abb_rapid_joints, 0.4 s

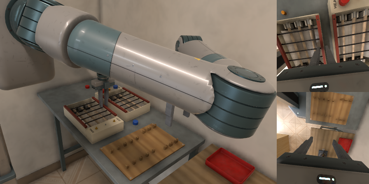R joints 63 72 -69 128 80 -91 -35, 444 -381 300, 0 0 -100, 100 0 0, 88. L joints 57 40 -94 107 -122 75 -17, 487 193 69, 0 0 -100, 100 0 0, 24. Torso joints 919. Base. Camera -103 -767 725, 60 66 -45, 76 -65 5
T_ROB_R: MoveAbsJ [62.8,71.9,-69.5,128.4,79.9,-90.8,-35.0], vmax, fine, tool0;
T_ROB_R: g_MoveTo 88.1;
T_ROB_L: MoveAbsJ [57.1,40.1,-93.9,107.2,-122.4,74.5,-17.5], vmax, fine, tool0;
T_ROB_L: g_MoveTo 23.7;
Set_torso [918.9];
Set_base [0.0,0.0,0.0];

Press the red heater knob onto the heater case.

T_ROB_R: MoveAbsJ [62.8,71.8,-69.5,128.5,79.9,-90.8,-34.9], vmax, fine, tool0;
T_ROB_L: MoveAbsJ [60.7,46.7,-93.3,109.3,-118.0,74.1,-21.2], vmax, fine, tool0;
T_ROB_L: g_MoveTo 30.0;
Set_base [-0.1,0.1,0.0];
